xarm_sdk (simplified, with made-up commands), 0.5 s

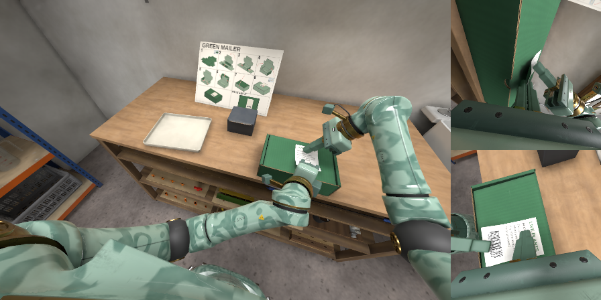R 584 -157 890, 3 49 -87, 100 -4 1, 0. L 501 -153 892, 86 -36 -35, 37 -2 93, 0. Base. Head 17 50. Camera 169 22 1297, 62 19 -77, 29 -96 0
right.set_servo_cartesian([583.6, -157.2, 890.3, 179.6, -29.1, 87.9])
right.set_gripper_position(0)
left.set_servo_cartesian([501.0, -153.4, 891.6, 110.8, 6.7, 69.7])
left.set_gripper_position(0)
base.move(0.0, 0.0, 0.0)
head.move(16.9, 50.0)

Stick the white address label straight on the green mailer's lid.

right.set_servo_cartesian([583.3, -157.4, 884.8, 179.9, -28.8, 87.8])
right.set_gripper_position(3)
left.set_servo_cartesian([501.1, -152.6, 894.9, 110.9, 6.7, 69.7])
left.set_gripper_position(108)
base.move(-0.2, 0.1, 0.0)
